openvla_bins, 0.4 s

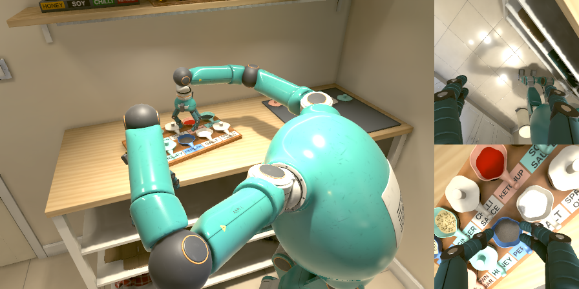R -129 -82 1258, 1 75 66, 98 13 -17, 42, tips 0 -30 146, 12 29 146, -12 29 146. L -148 146 732, 3 83 56, 49 -50 71, 126, tips 0 75 145, 12 -74 147, -12 -74 147. Base. Camera 1578, -4 -83 -56

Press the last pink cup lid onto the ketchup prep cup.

198 95 173 121 125 125 85 128 128 128 128 128 128 128 128 128 128 128 128 128 128 128 255 128 128 128 128 128 128 128 128 128 128 128 128
